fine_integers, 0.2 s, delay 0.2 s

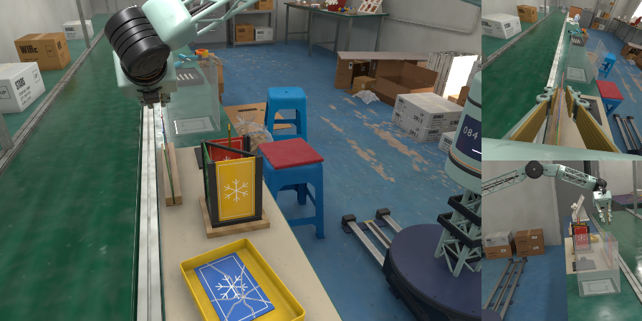R 1087 -165 252, -2 -81 -58, -100 0 4, 22. Base. Camera 1063 740 551, -20 -85 -49, -97 24 -2
108716,-16539,25220,16556,-16237,8093,2249,0,0,0

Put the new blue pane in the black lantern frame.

108629,-18734,22629,16542,-16150,8319,2196,7,22,1
